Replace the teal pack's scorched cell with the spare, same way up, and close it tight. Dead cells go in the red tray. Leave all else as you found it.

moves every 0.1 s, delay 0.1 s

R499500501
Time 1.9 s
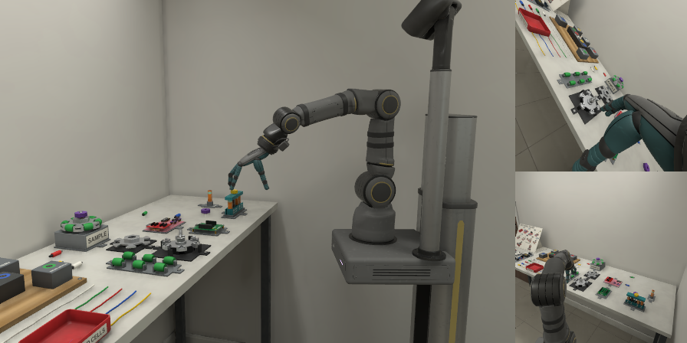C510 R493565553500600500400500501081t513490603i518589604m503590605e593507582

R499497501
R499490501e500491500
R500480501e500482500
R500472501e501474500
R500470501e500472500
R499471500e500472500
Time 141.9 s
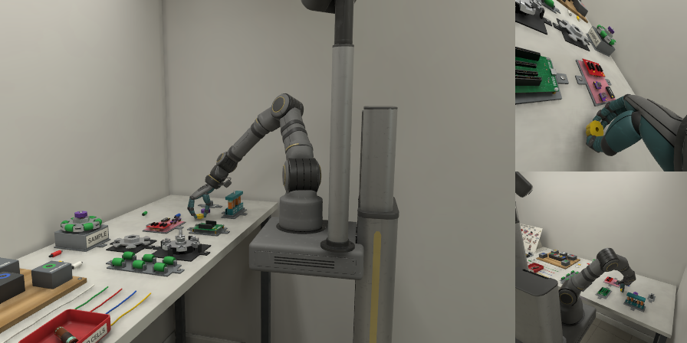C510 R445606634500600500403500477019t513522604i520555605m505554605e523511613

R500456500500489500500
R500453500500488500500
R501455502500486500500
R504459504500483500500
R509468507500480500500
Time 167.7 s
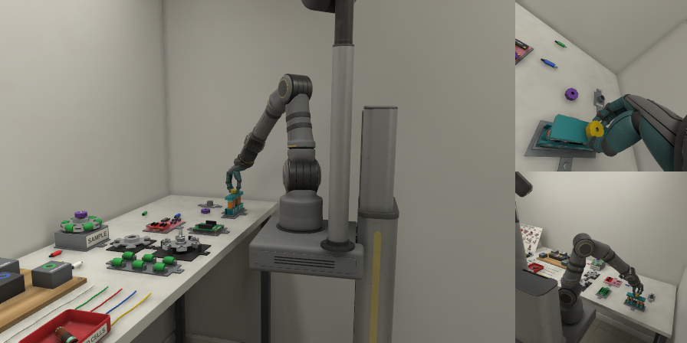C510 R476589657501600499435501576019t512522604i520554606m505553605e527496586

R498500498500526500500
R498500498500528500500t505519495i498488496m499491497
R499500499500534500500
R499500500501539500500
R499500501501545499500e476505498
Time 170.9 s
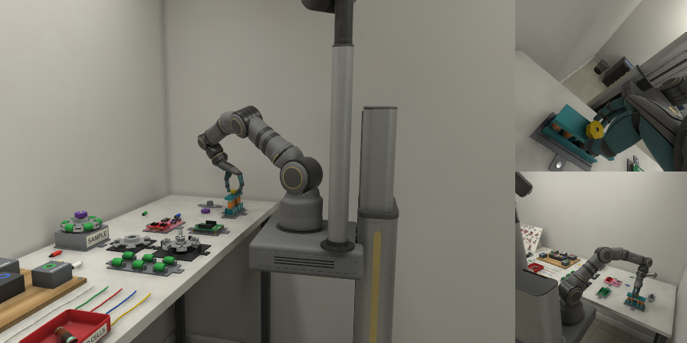C510 R475589657500600500592500462032t513516605i520561606m505559605e490520601

R499498500500435500500i500503500
R499498499500433500500
R499499499500433500500
R499499499500433500500
R499500499500434500500
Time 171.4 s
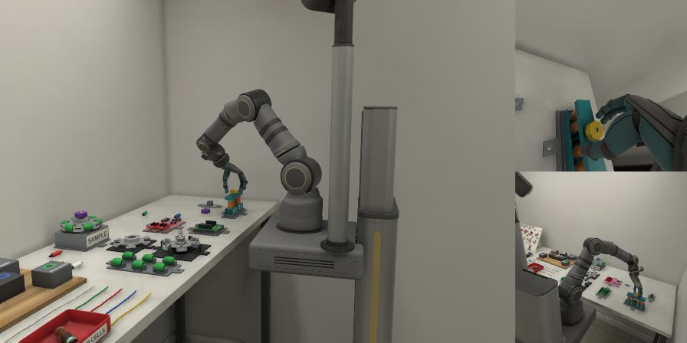C510 R475588657500600500587500549044t513511605i520568605m505567605e498506587

R499500499500434500500
R499500499500434500500
R499500499500439501500t500501500
R499500499500446501500
R499500499500452501500
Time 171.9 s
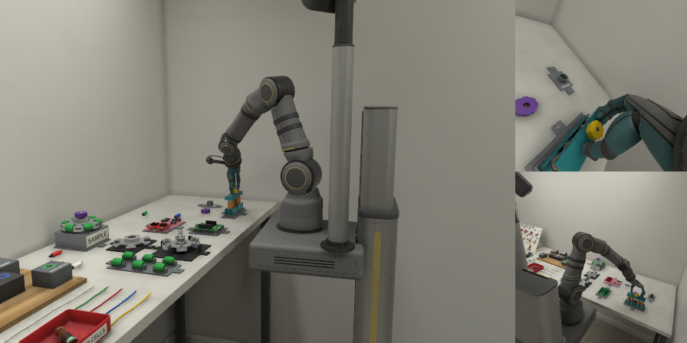C510 R475588657501600499511501599044t513511605i520568605m506567605e515497580

R500500500501459500500
R500499501501465500500e518498507
R500499502501469500500
R501499502501471500500
R501499502501471500500
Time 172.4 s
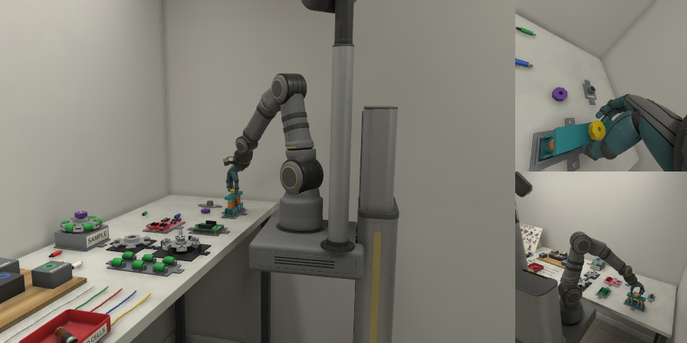C510 R475589656501600499455501589043t513512605i520568605m506567605e523495581

R500499501500467500500
R498499501500460501500e520506524
R498498502500454501500
R498498502500446502500
R499498501500440501500
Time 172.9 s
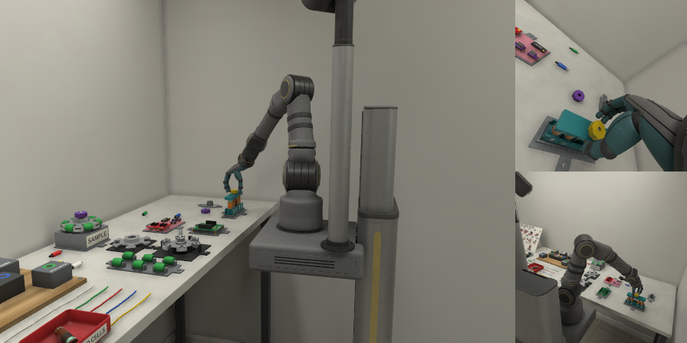C510 R475589656501600499417501556043t513512605i520568605m506567605e530497589

R500499501500436501500
R501500501500434501500
R501501501500433500500
R501501500500433500500
R501501500500434499500
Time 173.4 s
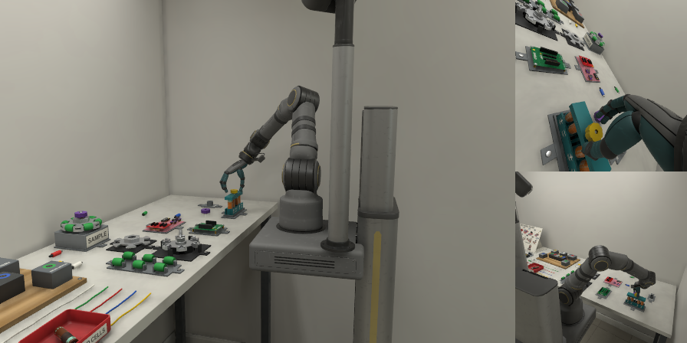C510 R475588657500600500405500469043t513512605i520568605m506567605e535506608

R500501500500434499500
R500501500500434499500
R500501500500435499500
R500500500499442499500
R499500499499452499500
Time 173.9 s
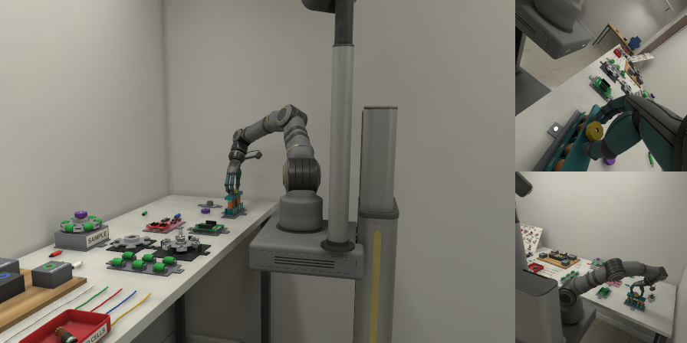C510 R475589657500600501470501404043t513512605i520568605m506567605e526522622

R499500499500469499500
R499500499500484500500
hold
hold
hold
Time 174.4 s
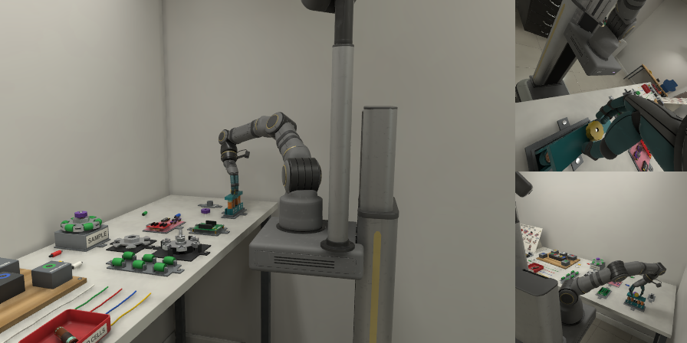C510 R475589657500600500515500401043t513512605i520568605m506567605e518527624

R500499500500501500500t500503500i500497500m500497500
R500499500500502500500t500505500i500495500m500495500
Ri500495500m500495500
R500500500500502500500t499505500i500495500m500495500
R500500500500502500500t499505500i500495500m500495500
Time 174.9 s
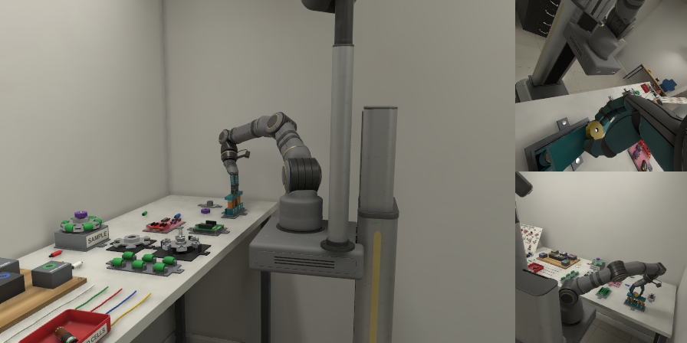C510 R475589657500600500513500401034t513516605i520563605m505562605e519527624

R500500500500502500500i500495500m500495500
R500500500500502500500t500505500i500495500m500495500
R499500500500504500500t500501500i500495500m500495500
R499500499500512500500i500494500m500495500
R499499499500524500500i500496500m500499500e516493499
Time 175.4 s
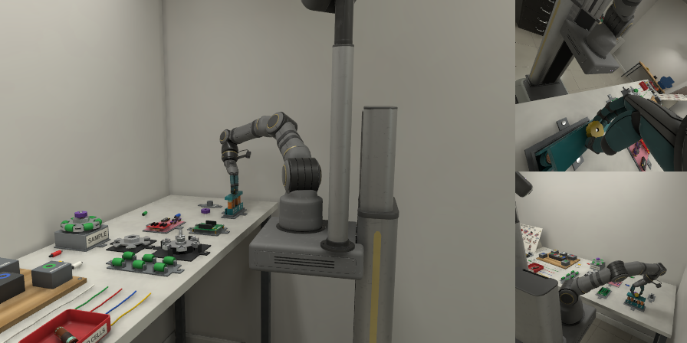C510 R475589657500600500509500400023t512520605i520556606m506555606e519527624

R500499500500540500500t501510498i499497499m500497498
R500500500500553500500t502518496i499496498m500494497
R500500500500562500500i499496498
R499499500500565500500t502516495i499494498m499492497
R500499500500566500500t502517495i499493498m499491497
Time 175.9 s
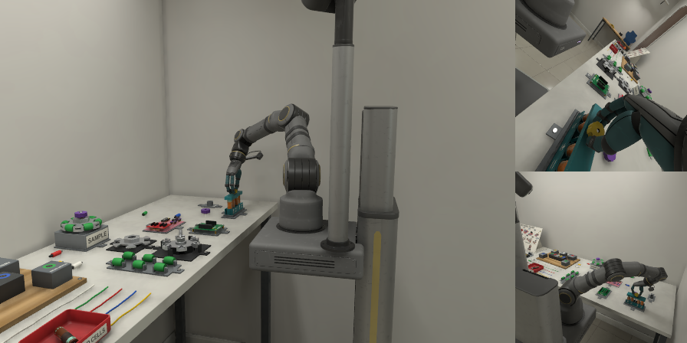C510 R475589657500600501447501415020t512522605i520554605m506555605e529520621

R500499500499567500500t503519494m499490496
R500499500500567501500i499492498
R500500500500567501500
R500500500500567500500
R501500500500565500500
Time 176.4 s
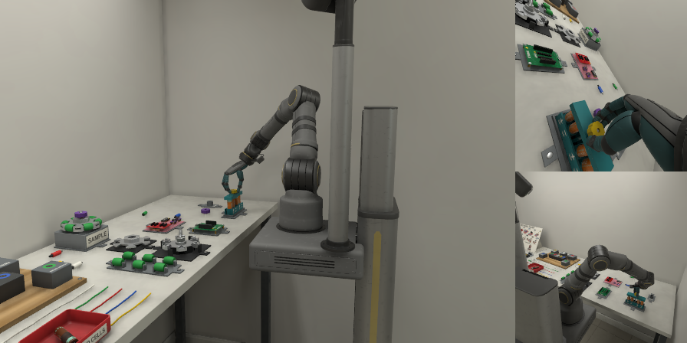C510 R475589657500600500400500495019t512523604i520553605m505555605e536504605

R501500501500560500500
R501500501501555500500
R500500501501548500500t502517495
R500500500501540500500t501512496i499495498m500492497
R499499500500533501500t501513496
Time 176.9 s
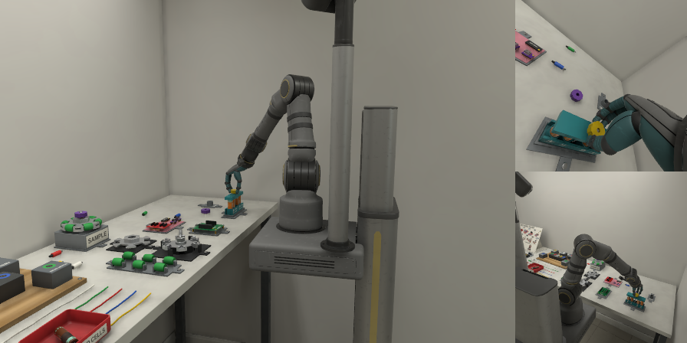C510 R475589657501600500428501569019t513523604i521553605m505555605e529496587

R499499500500529501500t501515496i498494498m500491497
R499499500500527501500t502518495i498493498
R499500500500529500500t502519494m499490496
R499500501500534500500
R499500501500539499500e480503495
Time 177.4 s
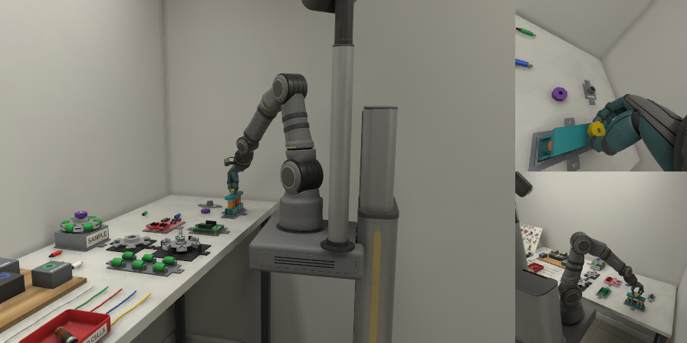C510 R475589656500600499462501593019t512523604i520554605m505556605e523495581

R500499502501545499500t503517495i499492498
R500499501501553499500
R500499501501561499500
R500499501500566499500
R500500500500567499500
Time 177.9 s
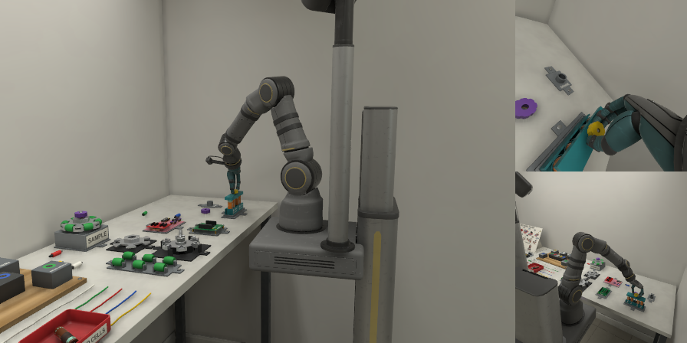C510 R475589657499600500532500595019t512523604i520554605m505555605e513497581

R500500500500567499500
R499500499500567499500
R499500499500566500500
R499500499499566500500
R500500499499566500500
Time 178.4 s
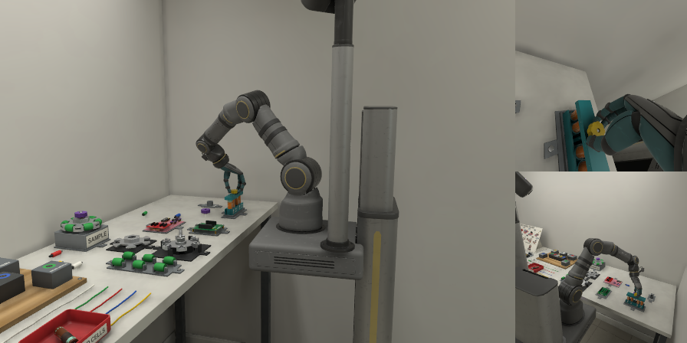C510 R475589657500600501596500527019t512523604i520554605m505555605e495508589

R500500500499564500500
R500500499499556500500
R500499499499545500500t501512497i499495498m500492497
R499499499500528500500
hold
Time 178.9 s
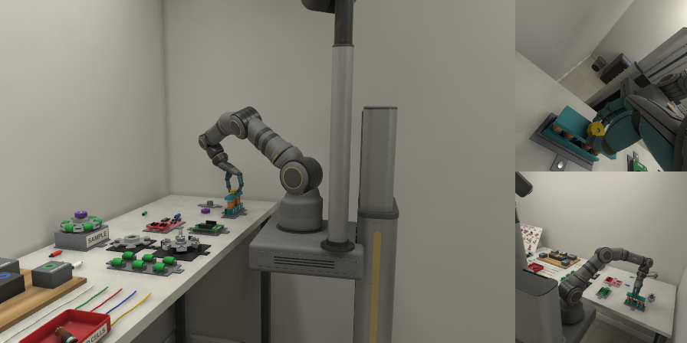C510 R475589657500600500586500448020t513522604i520554605m505555605e489522602

R499500500500504500500
Rt500513496
Rt500514496
Rt500512497
R500499499t500506499i500498500m500497499
R500499499500499500500t500499500i500501500m500501500
R500499499500497500500t500499500
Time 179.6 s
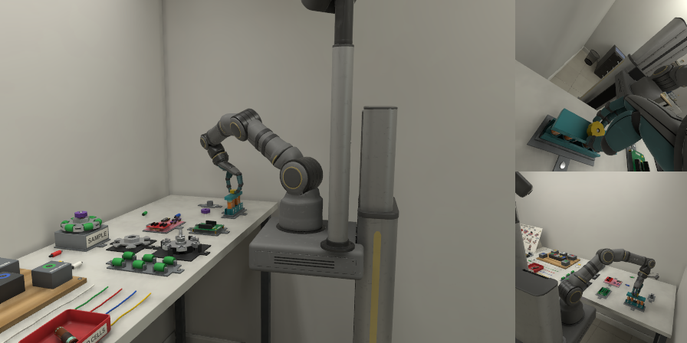C510 R475589657500600500582500443021t513522605i520554605m505555605e489523604

R500500500500495500500t500499500i500502500m500502500
R500500500500488500500t500498500i500502500m500502500
R500499500500478500500t500496500i500504500m500504500
R500499500500462500500t500491500i500509500m500509500
R500499500500447500500i500509500e508471471
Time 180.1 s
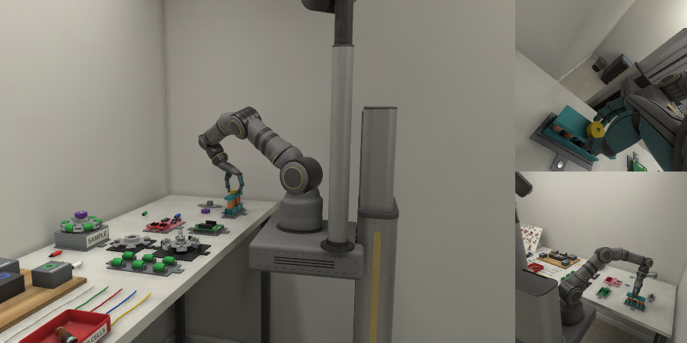C510 R475589657500600500590500457029t513518605i520558605m505560605e489522601

R500499500500436500500t500495500m500506500
R499498499500431500500i500503500
R499498499501429499500
R499499499501428499500
R499499500501428500500
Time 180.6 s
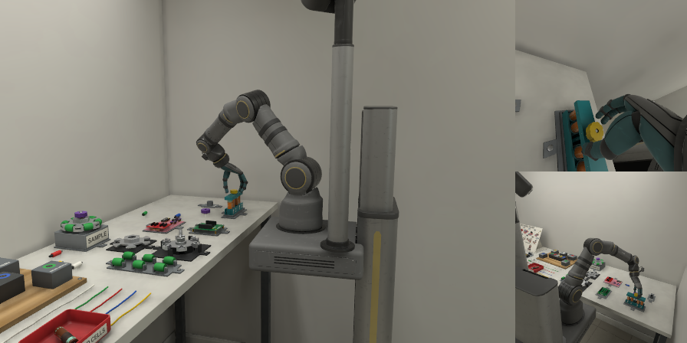C510 R475588657500600500589500546043t513511605i520567605m505567605e495508589

R499500499500429500500
R499500499500429500500
R499500498500429500500
R499500499500439500500
R499500499500452500500
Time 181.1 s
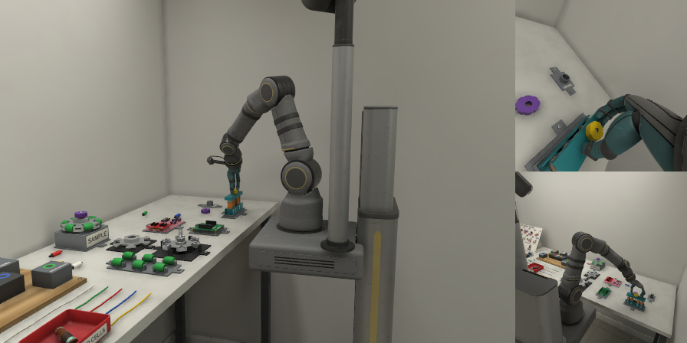C510 R475589657500600499506501600043t513511605i520567605m505567605e514497580

R499499500500464500500
R500499501500470500500e517498505
R500499501501472501500
R501500502501472500500
R501500501501472500500
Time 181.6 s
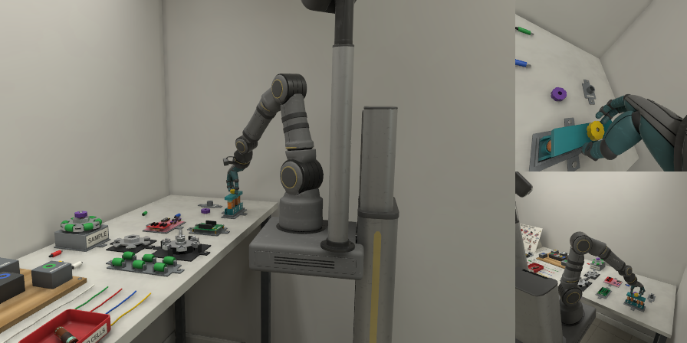C510 R475589656500600499453501588043t513511605i520567605m505567605e524495581

R500500502500472500500
R499499501500472500500e516502516
R498499501500472501500
R499498501500464501500
R499499501500451501500
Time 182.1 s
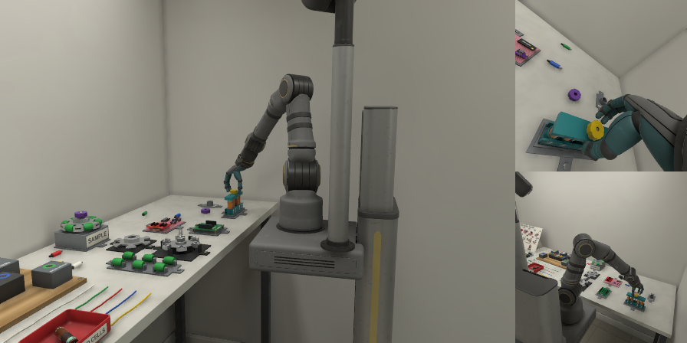C510 R475589656501600499421501562043t513511605i520567605m505567605e530496588

R499499501500438501500
R499499501500431501500
R500500501500429501500
R501501501500429500500
R501502501500434500500
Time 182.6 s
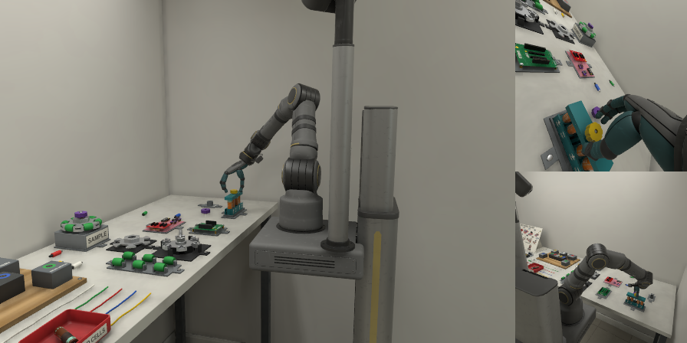C510 R475588657500600500404500472043t513511605i520567605m505567605e536506608

R501502500500442500500
R501501500500458500500
R501500500500476499500
R500500500500490499500
hold
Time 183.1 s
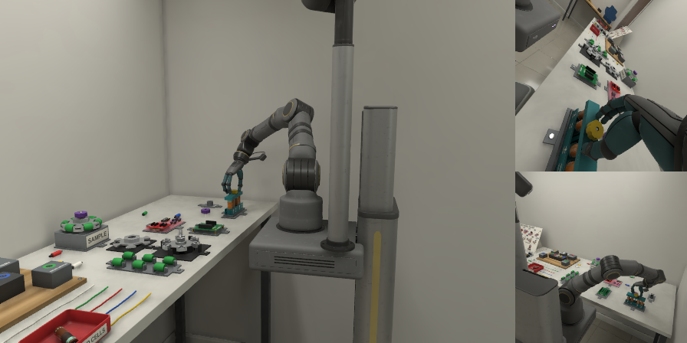C510 R475589657500600500434500425043t513511605i520567605m505567605e532515618

hold
R500500500500500500500
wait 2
Rt500504500i500497500m500497500
Rt500506500i500495500m500495500
Ri500495500m500495500
Rt500505500i500495500m500495500
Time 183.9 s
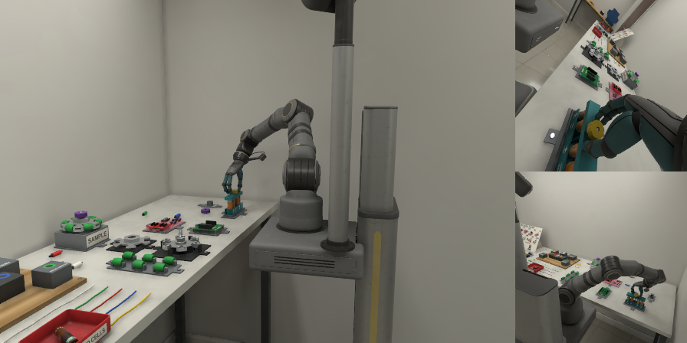C510 R475589657500600500435500424036t513515605i520563605m505564605e532516618

Rt500505500i500495500m500495500
Rt500505500i500495500m500495500
Rt500505500i500495500m500495500
Rt500505500i500495500m500495500
Rt500503500i499500500m500500499
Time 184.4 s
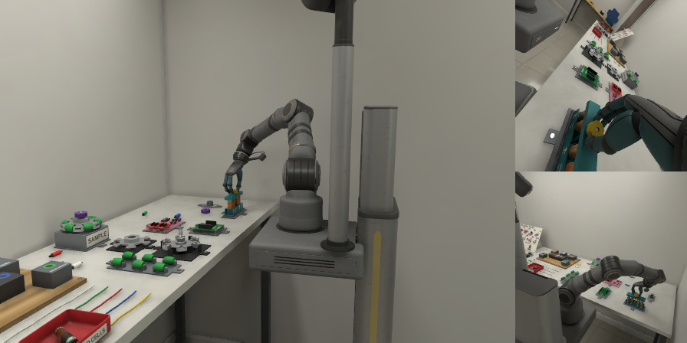C510 R475589657500600500435500424022t513522605i521556606m505557606e532516618

Rt500508498i499496499m500496498
Rt501516495i499492498m500492497
Rt502522492i499489497m500489496
R499499499500502500500
R499499499500514500500t502521492i498488496m499488495
R499499499500529500500m499488496
R499499499500546500500
R499499500500559500500
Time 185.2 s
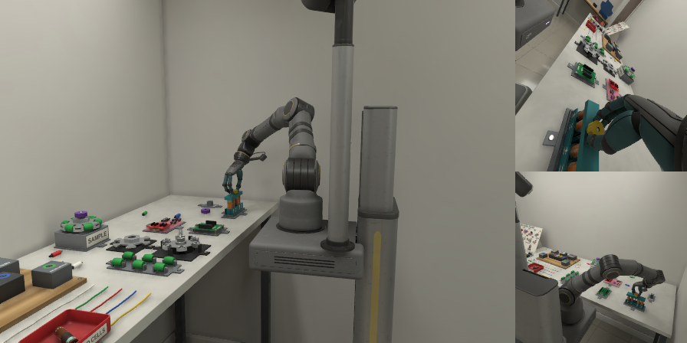C510 R475589657500600500425500433019t513524604i520555605m505556605e533514616

R500499500500567500500
R501500500500570500500
R501500500500571500500
R501500500500569500500
R501500500501557500500
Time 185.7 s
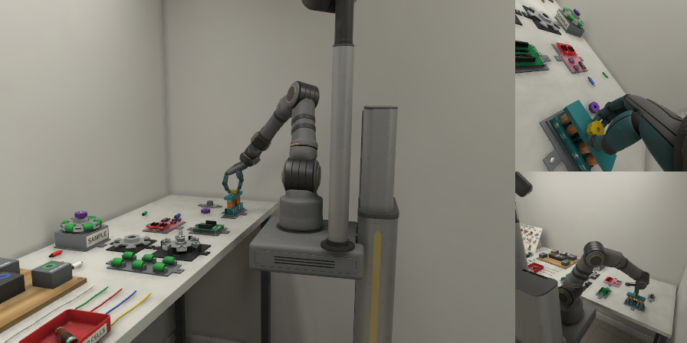C510 R475589657501600499404501529019t513524604i520555605m505556605e532498594

R501500500501543500500
R500499501501533500500
R499499501500529500500
R499499501500527501500
R499500500500527501500
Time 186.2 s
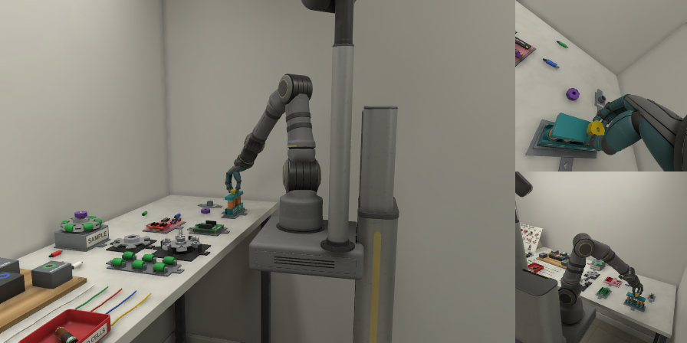C510 R475589657501600500434501575019t513524604i520555605m505556605e527495585

R499500500500527501500
R499500500500527500500
R499499500500527500500
R499499501500528500500
R499499501500535500500
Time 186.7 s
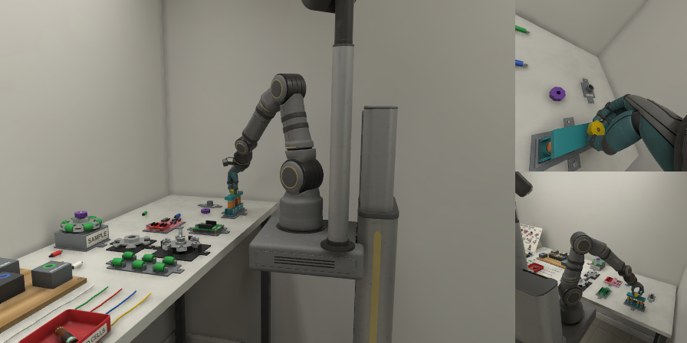C510 R475589656500600499466501594019t513524604i520555605m505556605e522495581

R500500501500549499500
R500499501501561499500e464511504
R500499501501569499500
R499499500501571499500
R499500500500571500500
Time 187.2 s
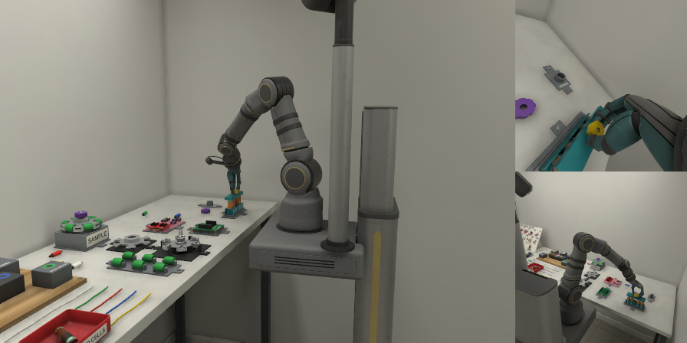C510 R475589657500600500534500594019t513523604i520554605m505556605e511498582

R499500499500571500500
R499500499500571500500
R499500499499566500500
R499500499499558500500
R500500499499542500500t505518495i498492498m500489496
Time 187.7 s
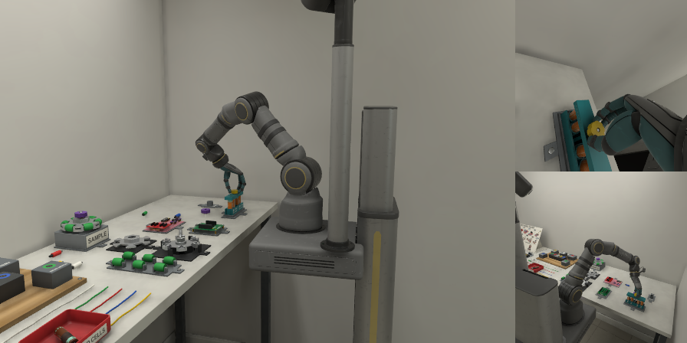C510 R475589657500600501599500512019t510524604i521554605m505556606e491514593

R500500499499524500500t506516495i498493498m500490496
Rt507518495i498491498m500489496
R499500499500504500500t507521493i498490497m500488495
Rt508522493
hold
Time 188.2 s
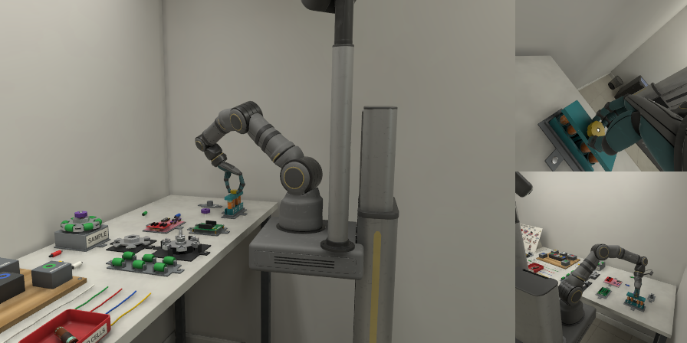C510 R475589657500600500598500483019t510524604i521554605m505556606e490517597

hold
R500500500500508500500
R500500500500516500500
R500500500500523500500
R500499500500525500500t509522492i497489496
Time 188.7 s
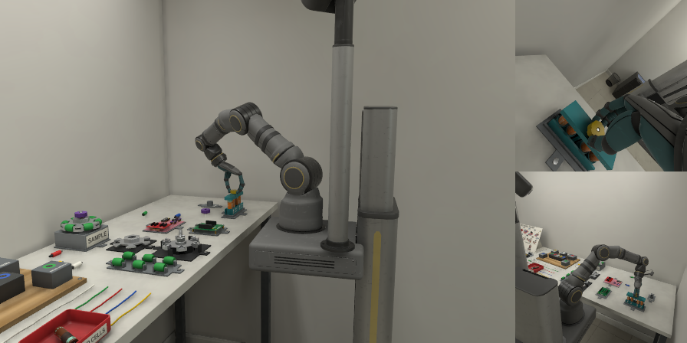C510 R475589657500600500596500472019t511524604i522554605m505556606e489520599

R500499499500526500500
R500500499500524500500
R500500500500518500500
R500500500
hold
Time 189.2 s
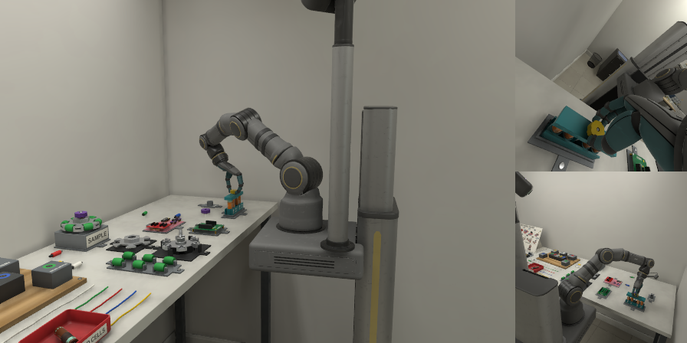C510 R475589657500600500583500445019t511524604i522554605m505556605e489523603

hold
Rt511522492i496489496
hold
R499499499500507500500
R499499500500517500500
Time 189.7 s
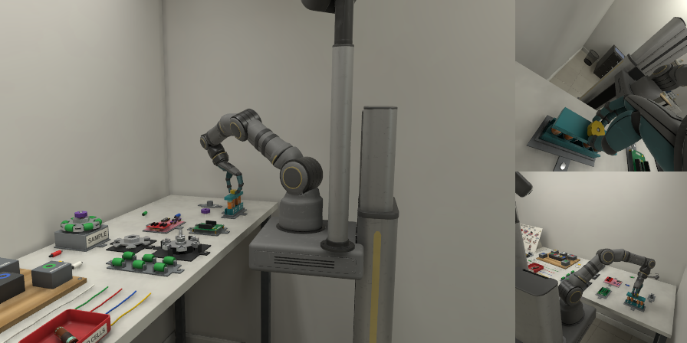C510 R475589657500600500582500442019t511524604i521554605m505556605e489523604

R500499500500521500500
R501500501500516500500
hold
hold
Rt512522492
